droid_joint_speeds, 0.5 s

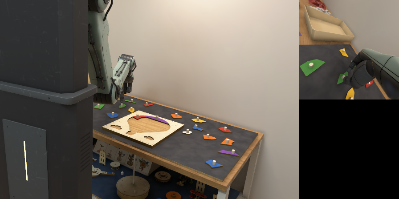R joints -12 24 81 7 -69 -11, 714 177 65, 0 0 -100, 92 38 0, 7, tips 20 37 148, 21 75 150, 8 52 90, -13 48 80. Torso joints 643. Base. Camera -655 -477 579, 89 32 -32, 36 -93 8

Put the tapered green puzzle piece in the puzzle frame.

[0.00, -0.01, -0.08, 0.00, 0.09, -0.01, 0.94, 0.000, 0.000, 0.000, 0.000, 0.000, 0.000, 0.000, 0.000, 0.000, 0.000, 0.000, 0.000, 0.000, 0.000, 0.000, 0.000]
